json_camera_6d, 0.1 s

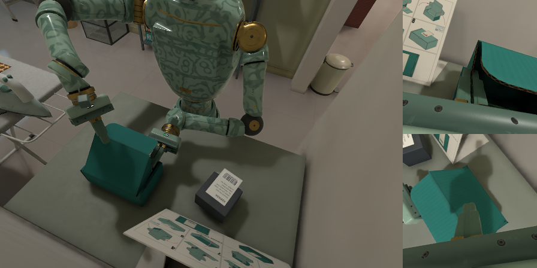R -286 15 641, 26 87 41, -71 46 -53, 0. L -164 95 717, -35 73 -59, -93 -34 12, 2. Base. Camera 1532, 6 -61 -79
{"right": {"position": [-0.286, 0.015, 0.641], "rotation": [0.654, 0.157, -0.740, -0.711, 0.462, -0.530], "gripper": 0.000}, "left": {"position": [-0.164, 0.095, 0.717], "rotation": [0.113, -0.591, -0.799, -0.931, -0.344, 0.123], "gripper": 0.002}, "base": [0.000, 0.000, 0.000]}

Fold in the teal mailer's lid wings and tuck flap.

{"right": {"position": [-0.270, 0.041, 0.647], "rotation": [0.695, 0.129, -0.707, -0.646, 0.543, -0.536], "gripper": 0.000}, "left": {"position": [-0.165, 0.097, 0.717], "rotation": [0.110, -0.589, -0.801, -0.933, -0.339, 0.121], "gripper": 0.000}, "base": [0.000, 0.000, 0.000]}
